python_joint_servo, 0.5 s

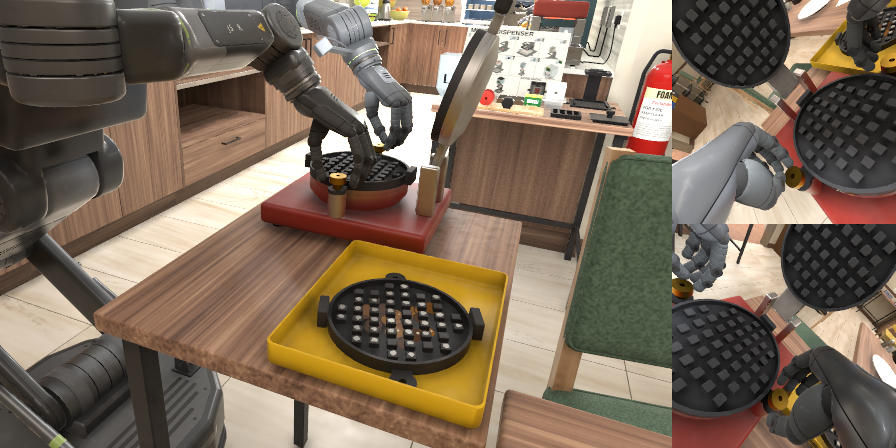R joints 101 13 -91 99 56 -77 74, 519 73 865, 0 1 -100, 96 28 0, 36, tips 15 21 125, 21 72 126, 4 73 125, -12 73 122, -27 75 110. L joints 119 68 -112 113 74 -51 36, 525 285 868, 1 1 -100, -96 28 -1, 0, tips 5 -47 118, 21 -62 126, 4 -62 125, -13 -57 122, -28 -59 110. Torso joints 185. Base. Camera 784 -612 1116, -33 85 -42, 92 38 5
right.servo_j([1.755, 0.221, -1.584, 1.723, 0.977, -1.343, 1.292])
right.gripper.move(0.036)
right.move_thumb(0.015, 0.021, 0.125)
right.move_index(0.021, 0.072, 0.126)
right.move_middle(0.004, 0.073, 0.125)
right.move_ring(-0.012, 0.073, 0.122)
right.move_little(-0.027, 0.075, 0.110)
left.servo_j([2.071, 1.179, -1.957, 1.971, 1.286, -0.895, 0.622])
left.gripper.move(0.000)
left.move_thumb(0.005, -0.047, 0.118)
left.move_index(0.021, -0.062, 0.126)
left.move_middle(0.004, -0.062, 0.125)
left.move_ring(-0.013, -0.057, 0.122)
left.move_little(-0.028, -0.059, 0.110)
torso.move(0.185)
base.move(0.000, 0.000, 0.000)

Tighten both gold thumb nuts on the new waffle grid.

right.servo_j([1.755, 0.220, -1.583, 1.717, 0.980, -1.341, 1.287])
right.gripper.move(0.040)
right.move_thumb(0.015, 0.019, 0.125)
right.move_index(0.021, 0.074, 0.126)
right.move_middle(0.004, 0.075, 0.125)
right.move_ring(-0.012, 0.074, 0.122)
right.move_little(-0.027, 0.077, 0.110)
left.servo_j([2.066, 1.178, -1.960, 1.978, 1.289, -0.898, 0.629])
left.gripper.move(0.045)
left.move_thumb(0.017, -0.016, 0.125)
left.move_index(0.021, -0.074, 0.126)
left.move_middle(0.004, -0.074, 0.125)
left.move_ring(-0.013, -0.075, 0.122)
left.move_little(-0.028, -0.076, 0.109)
